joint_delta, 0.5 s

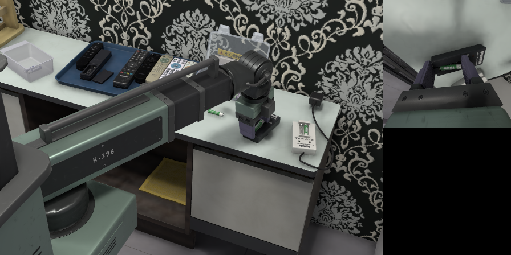R joints 27 67 65 2 -80 -103, 559 -245 35, 18 -4 -98, 96 -23 19, 58. Torso joints 244. Camera -529 -518 869, 73 30 -61, 40 -92 3

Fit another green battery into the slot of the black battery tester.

R503493493512543494507
